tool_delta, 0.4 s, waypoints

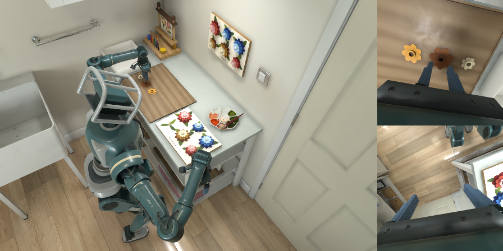R 75 1153 581, -1 100 0, -40 -1 92, 110. L -276 1257 1421, 0 100 -1, -50 1 86, 34. Base. Camera 1335, 2 78 62, 100 -2 0

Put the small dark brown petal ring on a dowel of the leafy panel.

L500502554499500501500 B500500500
